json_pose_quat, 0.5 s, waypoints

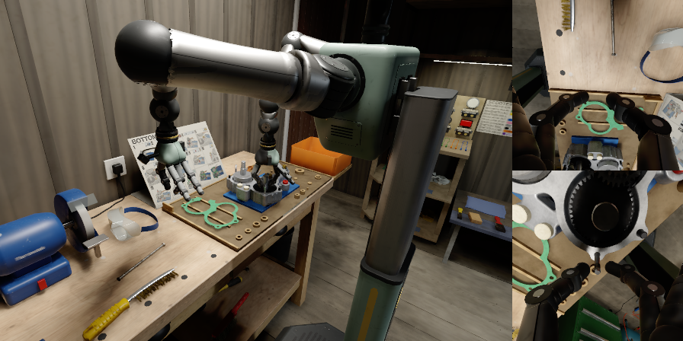R 368 -7 135, 0 -1 -100, -70 -71 1, 18, tips 0 -19 145, 23 102 129, 0 17 146, -23 102 129. L 452 366 231, 0 0 -100, 100 -1 0, 21, tips 0 20 145, 23 -101 131, 0 -18 146, -23 -102 129. Base. Camera -198 833 632, 54 -74 -40, -80 -60 4
{"right": {"position": [0.368, -0.007, 0.135], "rotation": [0.006, 0.925, -0.380, 0.001], "gripper": 0.018, "thumb": [0.000, -0.019, 0.145], "index": [0.023, 0.102, 0.129], "middle": [0.000, 0.017, 0.146], "ring": [-0.023, 0.102, 0.129]}, "left": {"position": [0.452, 0.366, 0.231], "rotation": [0.001, -0.710, -0.704, 0.001], "gripper": 0.021, "thumb": [0.000, 0.020, 0.145], "index": [0.023, -0.101, 0.131], "middle": [0.000, -0.018, 0.146], "ring": [-0.023, -0.102, 0.129]}, "base": [0.000, 0.000, 0.000]}

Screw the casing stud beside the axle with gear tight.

{"right": {"position": [0.369, -0.007, 0.136], "rotation": [0.006, 0.991, 0.131, -0.001], "thumb": [0.000, -0.018, 0.145], "index": [0.023, 0.102, 0.130], "middle": [0.000, 0.017, 0.147], "ring": [-0.023, 0.102, 0.130]}, "left": {"index": [0.023, -0.103, 0.128], "ring": [-0.023, -0.102, 0.130]}}
